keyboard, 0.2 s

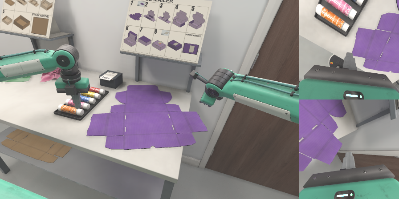R 280 350 579, 17 69 70, 42 -70 58, 0. L -276 396 521, 0 100 0, 99 0 11, 0. Base. Camera 521, 4 55 83, 100 -7 0

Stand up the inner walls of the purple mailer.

R> d24 f10 w6 k11 e14 j8 L> d3 f13 w3
